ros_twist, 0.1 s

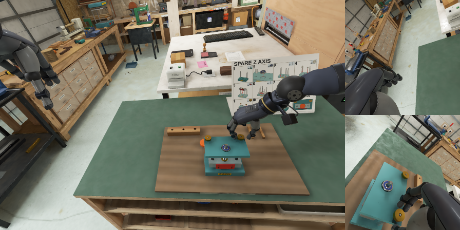R 462 -258 171, -1 -1 -100, 67 74 -1, 32, tips 15 24 124, 24 71 125, 6 70 126, -10 41 64, -21 39 58. L 583 221 497, 0 0 -100, -100 0 0, 96, tips 15 12 123, 21 -106 124, 4 -106 125, -13 -107 122, -28 -104 102. Base. Camera 188 97 646, 72 -26 -64, -44 -89 -13

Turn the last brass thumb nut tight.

right_twist: {linear: {x: 0.005, y: 0.000, z: -0.004}, angular: {x: 0.04, y: 0.00, z: 1.07}}
right_gripper: {position: 0.032}
right_thumb: {thumb_x: 0.000, thumb_y: 0.000, thumb_z: 0.000}
right_index: {index_x: 0.000, index_y: 0.000, index_z: 0.000}
right_middle: {middle_x: 0.000, middle_y: 0.000, middle_z: 0.000}
right_ring: {ring_x: 0.000, ring_y: 0.000, ring_z: 0.000}
right_little: {little_x: 0.001, little_y: -0.001, little_z: 0.014}
left_twist: {linear: {x: 0.000, y: 0.000, z: 0.000}, angular: {x: 0.00, y: 0.00, z: 0.00}}
left_gripper: {position: 0.096}
left_thumb: {thumb_x: 0.000, thumb_y: 0.000, thumb_z: 0.000}
left_index: {index_x: 0.000, index_y: 0.000, index_z: 0.000}
left_middle: {middle_x: 0.000, middle_y: 0.000, middle_z: 0.000}
left_ring: {ring_x: 0.000, ring_y: 0.000, ring_z: 0.000}
left_little: {little_x: 0.000, little_y: 0.000, little_z: 0.000}
cmd_vel: {linear: {x: 0.000, y: 0.000}, angular: {z: 0.00}}
